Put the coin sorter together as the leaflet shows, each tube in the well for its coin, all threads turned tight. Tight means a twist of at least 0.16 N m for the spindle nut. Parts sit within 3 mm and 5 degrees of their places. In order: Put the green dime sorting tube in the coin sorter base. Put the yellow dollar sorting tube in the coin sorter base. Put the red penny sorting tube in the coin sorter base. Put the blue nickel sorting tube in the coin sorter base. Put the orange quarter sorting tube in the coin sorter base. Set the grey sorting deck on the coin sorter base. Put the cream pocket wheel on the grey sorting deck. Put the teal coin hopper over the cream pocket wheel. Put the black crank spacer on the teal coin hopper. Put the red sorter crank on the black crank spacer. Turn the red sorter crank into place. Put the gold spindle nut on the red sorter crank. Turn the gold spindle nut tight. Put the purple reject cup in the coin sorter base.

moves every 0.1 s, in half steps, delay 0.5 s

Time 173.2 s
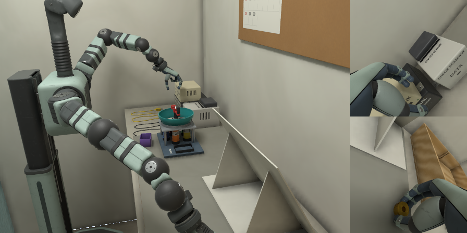C521 R516653391499600501589501455018t513523604i520554604m505553604r492534553e445591451 L493610646500600500402500483045t512490605i520432605m506432605r491466555e407543665

R486468595500492500500t504522492m499489495r500500498e424478458
R488470604500492500500t504525490i497485494m500488494r500500498e433504466
R488470604500490500500t504527488i497483494m499487494r500501498
R488472604500490500500t504529487m499486493
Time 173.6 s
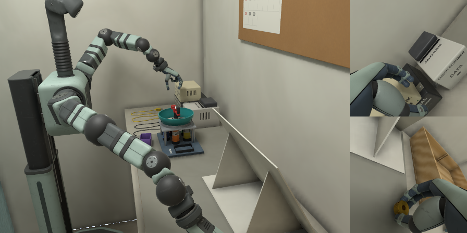C521 R516647395500600501589500455017t512525604i521555605m506554605r492534551e440582447 L493610646500600500402500483045t512490605i520432605m506432605r491466555e407543665

R488470604500492500500r500501499
R489470602500492500500i497483493r500501499
R489472602502492500500
R487474601502492500500
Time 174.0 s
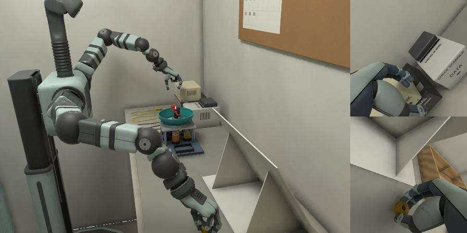C521 R513641416500600500592500461017t512524604i520555605m505553604r492534549e425581440 L493610646500600500402500483045t512490605i520432605m506432605r491466555e407543665

R487472601500490500500
R487472601500490500500t504530486i498482493m500486493r500501499
R489472602502492500500
R489472602502492500500
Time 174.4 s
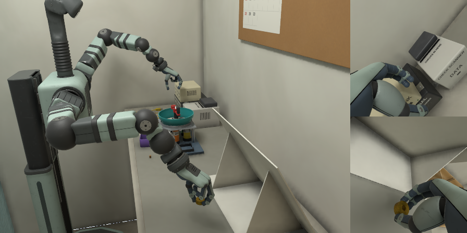C521 R511634438500600500594500467017t512524604i519555605m504553604r492535547e421582438 L493610646500600500402500483045t512490605i520432605m506432605r491466555e407543665

R487472601502492502500
R487472601500492502500
R487472601500492500500e537450533
R487472601500490500500
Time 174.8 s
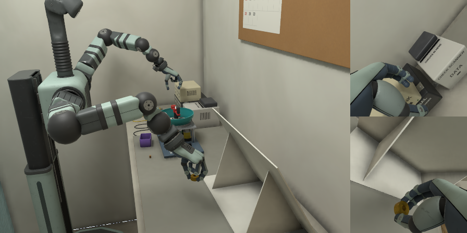C521 R508628462501600500596499474017t512525604i519555605m504553604r492536546e424577440 L493610646500600500402500483045t512490605i520432605m506432605r491466555e407543665

R487472601502490500500
R487472601502492500500
R487472601500492500500
R487472601500492500500e524430573
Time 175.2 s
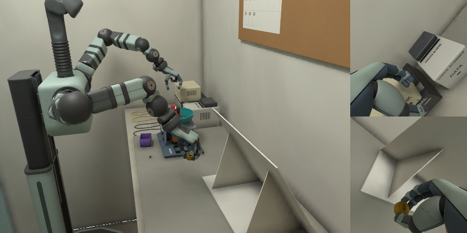C521 R506623482500600499598500479017t512525604i519555605m504553604r492536546e432565446 L493610646500600500402500483045t512490605i520432605m506432605r491466555e407543665

R487472601502492500500e519432578
R487472599500492500500
R487472599500492498500t503527489i499483494m500487494
R489472600502492500500t501521493i499486496m501490496
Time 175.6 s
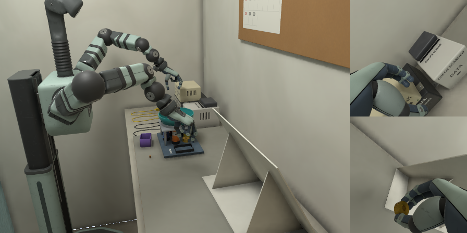C521 R504617504500600499599500485017t512525604i519555605m504553604r492536546e440553458 L493610646500600500402500483045t512490605i520432605m506432605r491466555e407543665

R487472599502490500500
R487472599500490500500t502520493
R487472599500492500500i498488496m500491496
R487472599502492500500t504520493i498489496e508486581
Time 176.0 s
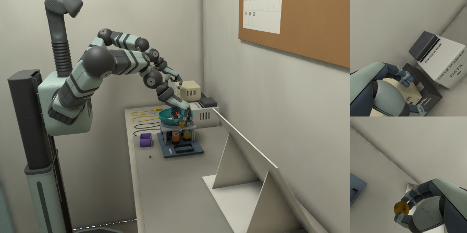C521 R501611526500600499600500491017t512525604i519555605m504553604r492536546e444540475 L493610646500600500402500483045t512490605i520432605m506432605r491466555e407543665

R487472599502492498500e505490578
R487472597500492498500e498490581
R487484589500492500500
R490506567500494500500
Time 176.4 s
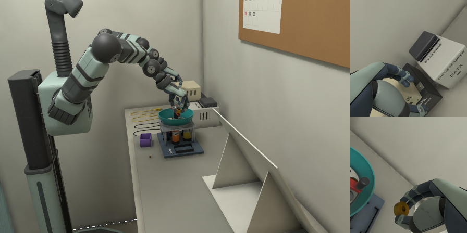C521 R499605547500600500600500498017t510524604i520554605m506553605r492536546e446533493 L493610646500600500402500483045t512490605i520432605m506432605r491466555e407543665

R495526540t504521493i498488496
R498538514
R498534500
hold
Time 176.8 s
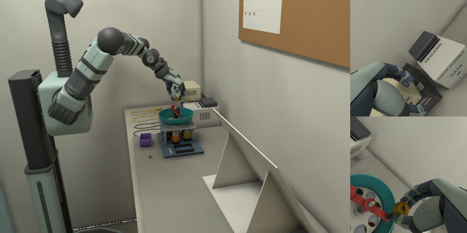C521 R496600569500600500600500504018t511524604i520554605m506553604r492536546e446531510 L493610646500600500402500483045t512490605i520432605m506432605r491466555e407543665

R498504498
hold
R498500498500498500500
hold
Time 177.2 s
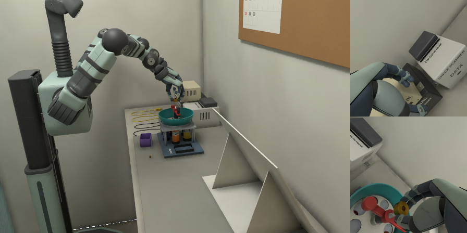C521 R496606574500600500600500505018t511523604i520554605m506553604r492536546e448534516 L493610646500600500402500483045t512490605i520432605m506432605r491466555e407543665

hold
R497506493500500498500
R496514489503500496500
R495514491
R497508495t505521493
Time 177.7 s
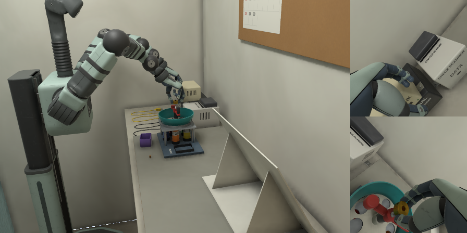C521 R496607574500600500600500506018t511523604i520554605m506553604r492536546e449534515 L493610646500600500402500483045t512490605i520432605m506432605r491466555e407543665

R498508498
R498508500498494500500
R498506500498460500500
R498504498498420500500
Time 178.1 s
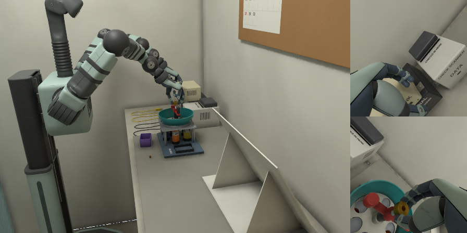C521 R496609573501600501600498506018t511523604i520554605m506553604r492536546e449534514 L493610646500600500402500483045t512490605i520432605m506432605r491466555e407543665

R499502496500402500500e525536393
R499502496500400500500
R498502498498400500500t502525491i498485495m499490496
R496502497498398500500t502527489i498483494m499488495
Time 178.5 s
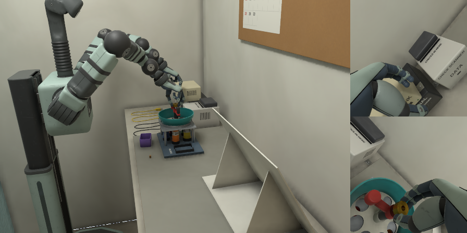C521 R496610573502600500599498511018t513523604i520555605m506553604r492536546e450535510 L493610646500600500402500483045t512490605i520432605m506432605r491466555e407543665

R496502497498398500500t502530486i497481492m499487493
R498502498498398500500t503529487m499486493
R499502496498400502500t504528488
R499502496498400502500
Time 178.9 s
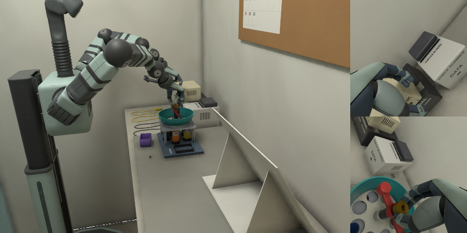C521 R496611573501600501568499573018t514524604i520555605m506553604r492536546e455543491 L493610646500600500402500483045t512490605i520432605m506432605r491466555e407543665

R496502497498398502500t501528487i499479492
R494502497498398502500
R493502495498398500500t492527487i501477491
R491502492496404499500t488526488i501476491m501491495
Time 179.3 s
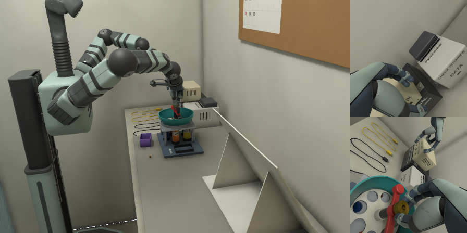C521 R496611573501600501499499600017t513525604i518556605m504554605r492536546e458547493 L493610646500600500402500483045t512490605i520432605m506432605r491466555e407543666

R490500490496438501500t485525488i500475490m501493496
Rt487524489i496476491m501496498 L495496493500500500500
Rt489523489i493481494m502499499
Rt505520491i492485495m501498498
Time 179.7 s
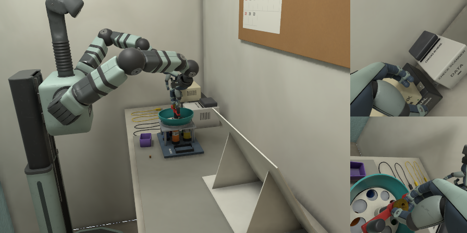C521 R497611574501600502425499566012t525529603i517559605m503548603r492536546e462550512 L493611646500600500402500483045t512490605i520432605m506432605r491466555e407543666

R492498486496506501500t509509497i496488497m500500499 L497498495
R493498484498542502500t504499501i501496499m500501500
R495498485500582502500t502496502i503500500m500501501
R494498487500602502500t502495502i502501500m500501501
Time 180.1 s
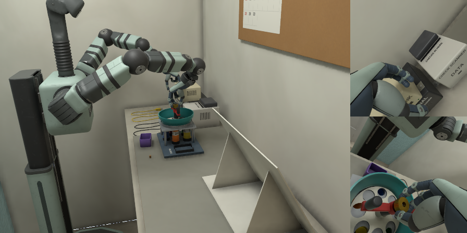C521 R497612575500600502410500543002t504536600i523558606m504544602r492536546e462552521 L493611646500600500402500483045t512490605i520432605m506432605r491466555e407543666

R492500488497606504500i501501500m500501500e493496397
R491500490497604504500e490504407
R491502492498604502500m500498499
R490502496500604502500t502500500
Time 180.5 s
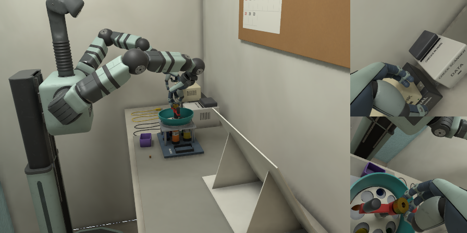C521 R497612574501600501427500568003t504536600i523559606m504545602r492536546e462550512 L493611646500600500402500483045t512490605i520432605m506432605r491466555e407543666

R492500497500604502500m500496498
R492502499500604502500t503500500i500499500m500496498
R492502501500606502500i500498500m500496498
R492500501500606500500t504501500i500498500m501496498e488464561
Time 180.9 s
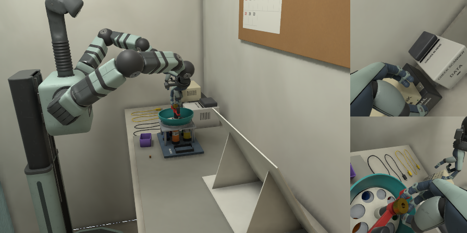C521 R497611573500600500485500599010t504532601i524560606m503549603r492536546e459549492 L493611646500600500402500483045t512490605i520432605m506432605r491466555e407543665

R491500503500604500500i500498500
R491500505500604500500i500498500m501496498
R491500507500604500500t504502499e472468629
R490500509500604500500t505503499e449468643
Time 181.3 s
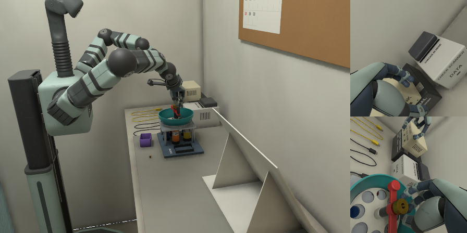C521 R497612572499600500566501575010t504530601i524559606m503547602r492536546e455543492 L493610646500600500402500483045t512490605i520432605m506432605r491466555e407543665

R492500509500598498500e439480640
R494498509501562496500e460496591
R496498510500524498500t505504500m500496499
Rt506504500m500495498
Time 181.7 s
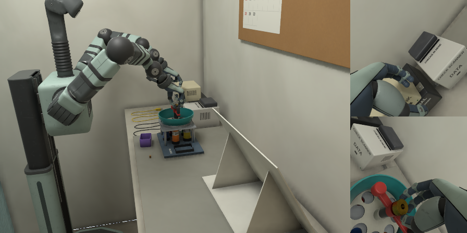C521 R496612572499600500598501518009t504530601i524557606m504547602r492536546e451536513 L493610645500600500402500483045t512490605i520432605m506432605r491466555e407543665

hold
R499500508500494498500t506503500i500501500m500497498
R501498508500458498500t507498500i500505500m500502499r500500501
R501496506502420498500t510493502i498505500m500509501r500499504
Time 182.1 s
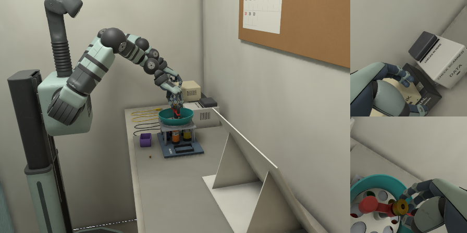C521 R495612572499600499593500464009t504530601i525557606m504547602r492536546e443534531 L493610646500600500402500483045t512490605i520432605m506432605r491466555e407543665

R501496506502402500500t513491502i497503499m500512502r500497505
R501496506502398500500t513491502i496500500m502512503r500498506
R499496504500398498500t508493501m502509502r500499505
R498496500500398498500t499497501m502503501
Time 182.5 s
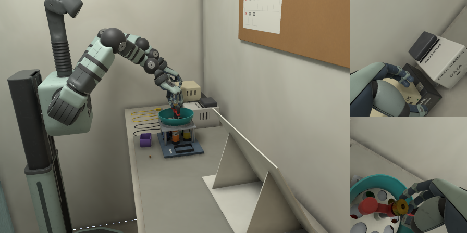C521 R495612572499600499597501475011t505529602i525558606m503547602r492536547e444533528 L493610646500600500402500483045t512490605i520432605m506432605r491466555e407543665

R500498498500400500500t494500501r500500502
R500500498500398500500m500498500e529542448
R500500500500398500500t496501500m500499500
R500500500500398500500
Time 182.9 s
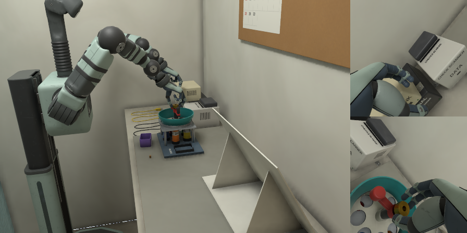C521 R496611573499600500592501539029t518519604i521561605m504560604r492534552e447533505 L493611646500600500402500483045t512490605i520432605m506432605r491466555e407543666

R498500502500398498500
R496502501500398500500
R496502501500398500500
R498502502500398500500
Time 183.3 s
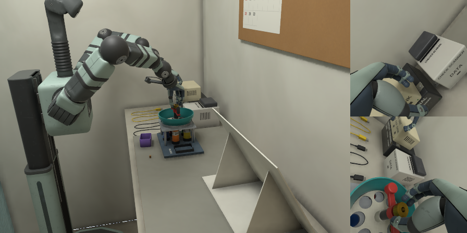C521 R496611573499600500540501592030t514518605i520561606m505561605r492534555e453540493 L493610646500600500402500483045t512490605i520432605m506432605r491466555e407543666

R496502499500398500500
R494502499500406500500
R496502499500440502500
R496500497
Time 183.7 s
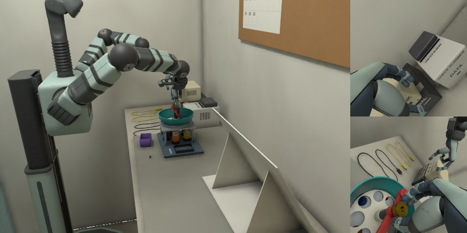C521 R496611574499600500465500594030t513518605i520561606m505561605r492534555e459546503 L493610646500600500402500483045t512490605i520432605m506432605r491466555e407543665

R497500495500498500500
hold
Rt500503500i500497500m500499501
Rt500506500i500494500m500496501
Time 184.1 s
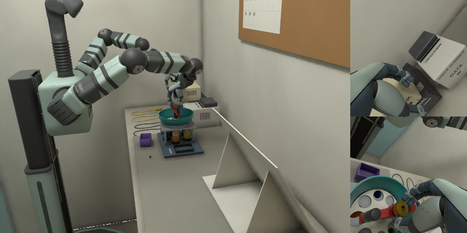C521 R496611574499600500413499549030t513518605i520561606m505561605r492534555e462552520 L493610646500600500402500483045t512490605i520432605m506432605r491466555e407543665

Ri500494500m500495500
Rt500502499i500498499m500498499
Rt500507498i499497499m500498499
Rt501513496i499494498m500496498r500500498
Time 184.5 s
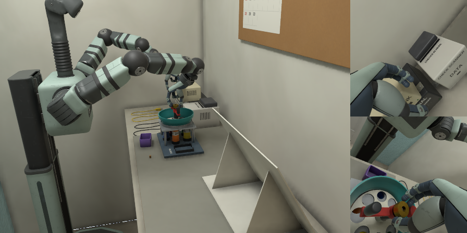C521 R496611574499600500411499545030t513518605i520561606m505561605r492534555e462553520 L493610646500600500402500483045t512490605i520432605m506432605r491466555e407543665

R498500500500508500500t502519494i499491497m500493497
R498498500500542500500i499490497m500493497r500500497
R498498500500580500500t502518494i499490497
R496498497500598498500t503515496i498491498m500497500r500500498
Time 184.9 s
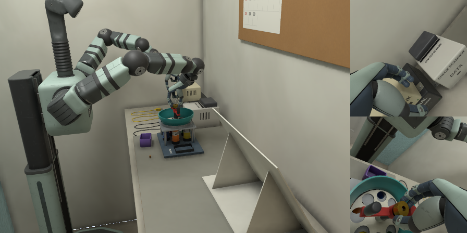C521 R496611574499600500411499546022t513522604i520556605m505556605r492534555e462553520 L493610646500600500402500483045t512490605i520432605m506432605r491466555e407543665

R496498497500602498500t503513496i498493498r500500498e481474411
R498500500500602500500t504515496i498492498m500497499r500500498
R498500500500600500500r500500498
R496498499500602500500t505515496r500500498
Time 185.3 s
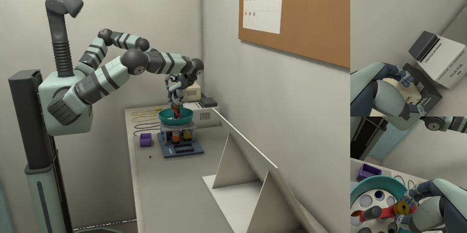C521 R496611574499600500429499570018t511524604i521555605m505553603r492534552e461549512 L493611646500600500402500483045t512490605i520432605m506432605r491466555e407543666

R496500499500602500500t505514496i499493498m500498499r500501498
R496500499500602500500t505513497
R496500501500602500500t505512497r500501499
R496500501500602498500r500501499
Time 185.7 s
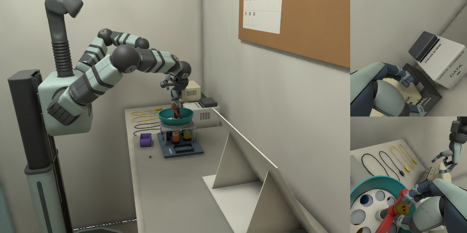C521 R496611573499600500497500600018t511523604i520555605m505553604r492534550e456544495 L493610646500600500402500483045t512490605i520432605m506432605r491466555e407543666

R496500501500602498500t504511497i498493498
R497500504500600500500r500501499
R497500504500602500500t504511497m500498499e482492617
R498500502500602500500
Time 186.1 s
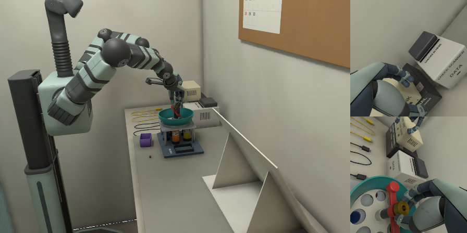C521 R496612573499600500567501574018t511524604i521555605m505554604r492535548e451537496 L493610646500600500402500483045t512490605i520432605m506432605r491466555e407543665

R498500502500596500500t505512497
R497500504500562500500t505513496e480512580
R498500502500524500500i499492498m500497499
Rt505514496
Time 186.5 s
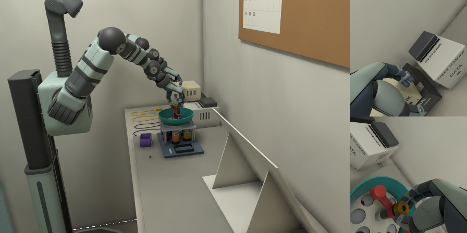C521 R495611573500600500600500499019t512523604i520555605m505554604r492536547e446532516 L493610646500600500402500483045t512490605i520432605m506432605r491466555e407543665

Rm500496499
R500500502500492500500t503511497i499493498m500498499
R502500502500456500500t501504499i500498499m500499499
R502498502500418502500t500499500i500501500m500501500
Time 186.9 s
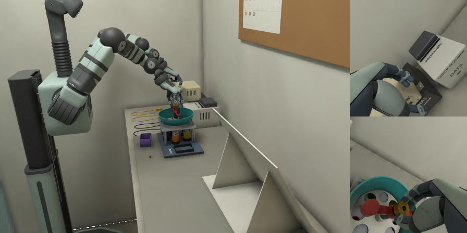C521 R495611573500600500593500463018t512524604i520556605m505554604r492536547e442533532 L493610646500600500402500483045t512490605i520432605m506432605r491466555e407543665

R500496502500398502500
R500498500500396500500i500501500m500501500
R500498500500396500500t499500500i500502500m500501500
R500498500500396500500t499498500i500504500m500503500e531534402
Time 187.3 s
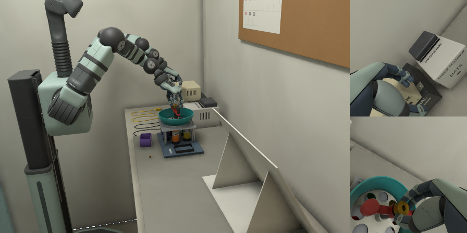C521 R495611573500600500599500483020t512523604i520556605m505554604r492536547e443532528 L493610646500600500402500483045t512490605i520432605m506432605r491466555e407543665

R500498500500396500500i500503500
R500500500500396500500
R500502500500396500500m500500499
R500502500500396500500m501500500r500499501
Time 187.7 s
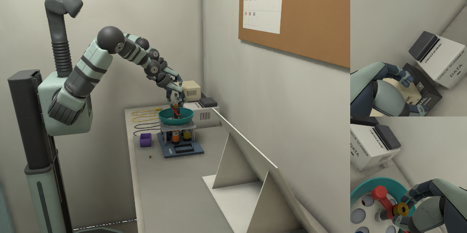C521 R496611573499600499582501557024t513521605i520558605m505556604r492536547e447532505 L493610646500600500402500483045t512490605i520432605m506432605r491466555e407543665

R498504500500394500500m500500501
R498504502500396500500m500501501r500499504
R496504501500396500500m500502501r500498505
R496502499500404500500t500499500r500498505
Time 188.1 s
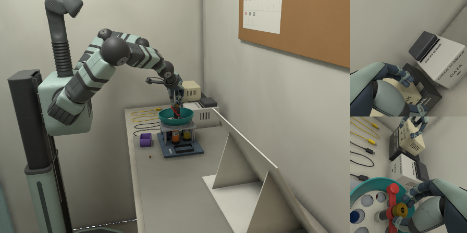C521 R496611574499600500519501598027t512519605i520560605m505558604r492536547e453540494 L493610646500600500402500483045t512490605i520432605m506432605r491466555e407543666

R496500499500440502500r500499504
R496500497500478502500r500500503
hold
hold
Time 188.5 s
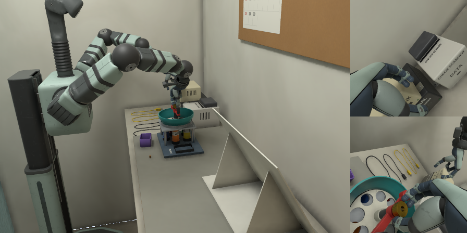C521 R496611574500600500452500588028t512519604i520560605m505559605r492534550e459546505 L493610646500600500402500483045t512490605i520432605m506432605r491466555e407543665

hold
hold
Rt501504500i500496500m500497500
Rt501505500i500495500m500495500
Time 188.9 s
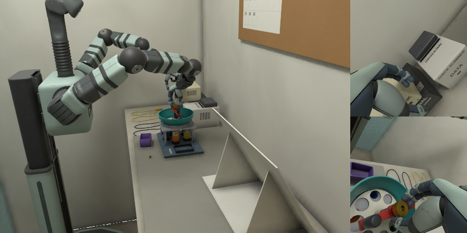C521 R496611574499600500430499572029t512518604i520560605m505560605r492533555e461549511 L493610646500600500402500483045t512490605i520432605m506432605r491466555e407543666

Rt500505500i500495500m500495500
Rt500502500i500499500m500499500
Rt501508498i499497499m500498499r500500499
Rt502514496i499494498m500496498r500500497
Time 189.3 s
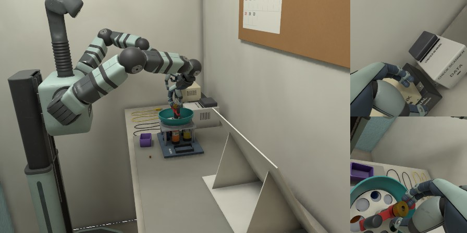C521 R496611574499600500430499572028t512519604i520559605m505559605r492534555e461549511 L493610646500600500402500483045t512490605i520432605m506432605r491466555e407543666

R498500500500522498500t502516495i499493498m500495498
R498500500500564498500t502517495i499491498m500493498
R496500499500594500500t502518494i498490497r500500498
R496500499500604500500r500500498e476480427
R496500499500604500500t504517495m500496498r500500498
